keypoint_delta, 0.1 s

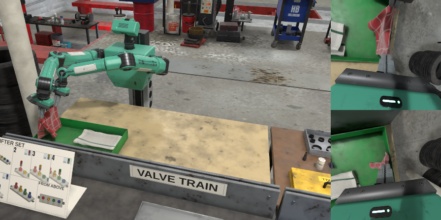R -696 895 1400, -27 96 -5, -93 -25 28, 2. L -657 896 1537, -32 91 -27, -93 -25 28, 3. Base. Camera 1094, 1 52 86, 100 -1 0

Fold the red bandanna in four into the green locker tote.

R500500500496499501504501499 L500500500504501499496499501 B500500500
